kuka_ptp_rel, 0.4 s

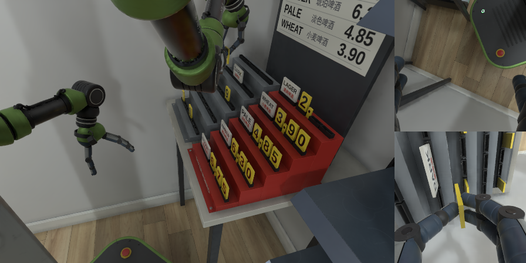R joints -21 39 82 -27 -95 -124, 686 -24 263, 4 16 -99, -76 65 8, 0, tips 0 -9 144, 12 8 147, -12 8 146. L joints 3 -29 114 2 -110 -40, 241 165 -28, 14 -44 -89, -83 43 -35, 126, tips 0 75 145, 12 -74 147, -12 -74 147. Torso joints 669. Base. Camera -70 -391 549, 65 43 -62, 55 -83 1

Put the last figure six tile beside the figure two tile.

R: PTP_REL {A1 7.43, A2 -6.72, A3 15.24, A4 3.18, A5 -5.26, A6 -8.97}
